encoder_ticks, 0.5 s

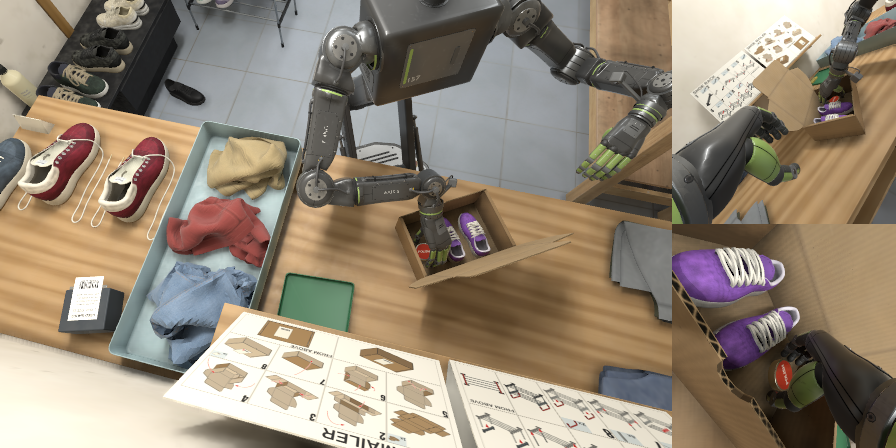R joints 56 30 -88 110 15 -85 56, 465 -92 19, 14 -34 -93, 94 35 1, 59, tips 16 10 124, 20 84 125, 4 83 125, -12 84 122, -28 86 109. L joints 14 49 17 107 101 -85 -42, 422 307 232, 20 -36 -91, -45 79 -41, 49, tips 15 -15 124, 21 -79 125, 4 -79 125, -12 -80 121, -27 -81 109. Torso joints 432. Base. Camera 685 -418 1078, -33 9 -94, 29 96 -1
2690,2388,1051,3299,2215,1086,2689,59,16,10,124,20,84,125,4,83,125,-12,84,122,-28,86,109,2209,2607,2239,3269,3192,1077,1574,49,15,-15,124,21,-79,125,4,-79,125,-12,-80,121,-27,-81,109,432,0,0,2048

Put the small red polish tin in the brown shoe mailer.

2704,2392,1066,3322,2238,1061,2678,61,15,10,124,21,87,126,4,83,125,-12,84,122,-28,86,110,2208,2607,2241,3270,3193,1077,1575,49,16,-15,124,21,-79,125,4,-79,125,-12,-80,122,-27,-81,109,432,0,0,2048
